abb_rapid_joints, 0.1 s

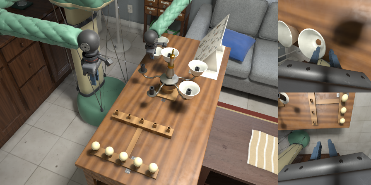R joints 97 94 -105 116 -94 83 2, 550 -641 352, 0 0 -100, 34 -94 0, 22. L joints 75 17 -119 110 -109 86 -70, 505 4 62, -7 38 -92, 16 -91 -38, 30. Torso joints 889. Camera 1131 -1228 1101, -36 60 -72, 85 52 1
T_ROB_R: MoveAbsJ [97.1,94.4,-104.9,115.7,-94.0,82.9,1.6], vmax, fine, tool0;
T_ROB_R: g_MoveTo 22.3;
T_ROB_L: MoveAbsJ [75.2,17.3,-119.2,109.7,-109.0,85.7,-69.7], vmax, fine, tool0;
T_ROB_L: g_MoveTo 30.4;
Set_torso [888.8];

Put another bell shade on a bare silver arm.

T_ROB_L: MoveAbsJ [74.8,17.4,-119.6,109.4,-109.6,85.2,-69.8], vmax, fine, tool0;
